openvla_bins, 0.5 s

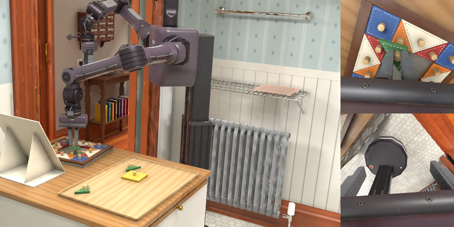R -409 -237 2199, -1 97 23, -37 -22 91, 110. L -408 122 1860, -4 97 25, -100 -4 -1, 11. Base. Camera 682, 5 -97 -25

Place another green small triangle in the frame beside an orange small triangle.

128 128 129 128 128 128 255 82 123 160 127 150 135 1 128 128 128
